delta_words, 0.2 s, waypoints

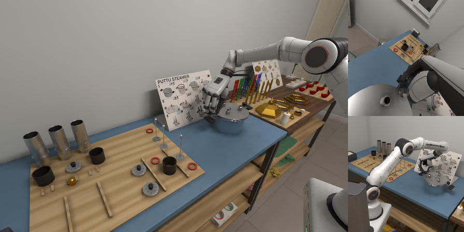R 231 438 805, 0 100 0, -77 0 -64, 21, tips 21 45 177, 34 87 178, 9 89 177, -14 57 94, -30 55 84. Base. Camera 571, 1 50 86, 100 -2 0

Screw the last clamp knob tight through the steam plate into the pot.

R right 0 cw 29 close 17t501511497i499494499m500497499r500500497l501501497
